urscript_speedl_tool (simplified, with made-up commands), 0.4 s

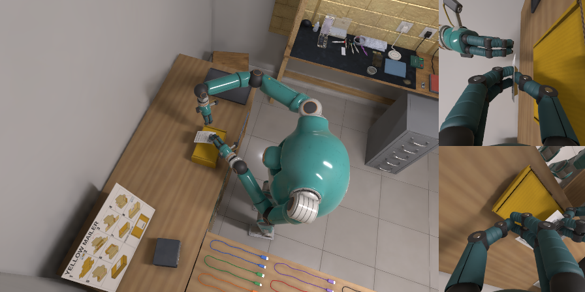R -18 1353 874, 13 98 -13, 46 -18 -87, 0, tips 0 -4 144, 12 5 146, -12 4 146. L 16 1356 769, -60 13 79, 15 99 -5, 0, tips 0 9 146, 12 -3 145, -12 -4 145. Base. Camera 1510, 3 88 47, 100 -4 0

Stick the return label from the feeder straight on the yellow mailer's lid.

right: speedl(in_tool([0.000, 0.000, 0.000, 0.00, 0.00, 0.00]), a=5)
right: rq_move(255)
right: set_thumb([0.000, 0.000, 0.000])
right: set_index([0.000, 0.000, 0.000])
right: set_middle([0.000, 0.000, 0.000])
left: speedl(in_tool([0.072, 0.018, 0.004, -0.01, 0.04, -0.02]), a=5)
left: rq_move(255)
left: set_thumb([0.000, 0.000, 0.000])
left: set_index([0.000, 0.000, 0.000])
left: set_middle([0.000, 0.000, 0.000])
set_base([0.000, 0.000, 0.000])
